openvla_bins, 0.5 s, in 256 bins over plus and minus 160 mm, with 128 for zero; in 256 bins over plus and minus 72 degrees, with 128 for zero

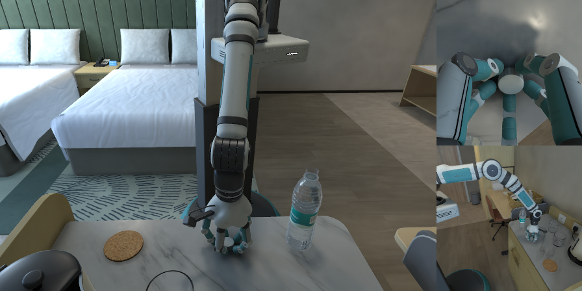R 23 235 677, 0 87 49, 38 -45 81, 35, tips 0 -25 147, 24 -8 147, 15 21 147, -15 21 147, -24 -8 147. Camera 1362, 0 -87 -48

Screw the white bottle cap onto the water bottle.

128 128 128 128 128 128 20 128 133 126 121 131 125 124 122 125 132 122 125 135 131 125
